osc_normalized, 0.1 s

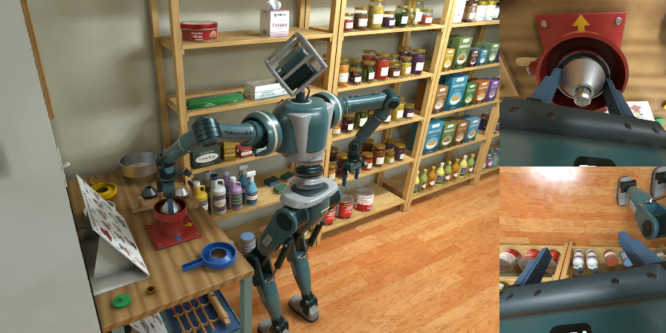R -4 -449 756, -1 0 -100, 0 100 0, 110. L 238 540 911, -1 1 -100, -87 49 1, 68. Base. Camera -937 1218 1751, 65 -62 -45, -69 -72 0

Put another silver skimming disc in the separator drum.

[0.000, 0.000, 0.000, 0.000, 0.000, 0.000, -1.00, 0.000, 0.000, 0.000, 0.000, 0.000, 0.000, -0.04, 0.000, 0.000, 0.000]
